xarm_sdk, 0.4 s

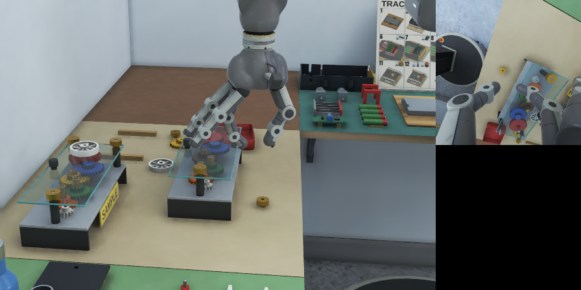R 470 291 153, 0 1 -100, 93 36 0, 32, tips 0 -29 176, 30 125 157, 0 26 178, -30 124 158. Base. Camera 400 1452 603, 11 -92 -37, -99 -13 1
arm.set_servo_cartesian([470.0, 290.8, 153.2, 179.8, -0.4, 111.2])
arm.set_gripper_position(179)
arm.move_thumb(0.0, -28.9, 176.0)
arm.move_index(30.3, 124.7, 156.9)
arm.move_middle(0.0, 26.5, 178.2)
arm.move_ring(-30.3, 123.5, 157.8)
base.move(0.0, 0.0, 0.0)

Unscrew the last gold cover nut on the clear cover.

arm.set_servo_cartesian([519.2, 315.1, 181.8, 180.1, -0.1, 61.1])
arm.set_gripper_position(180)
arm.move_thumb(0.0, -28.7, 175.9)
arm.move_index(30.3, 124.3, 157.2)
arm.move_middle(0.0, 26.4, 178.2)
arm.move_ring(-30.3, 124.2, 157.0)
base.move(0.2, 0.0, 0.0)
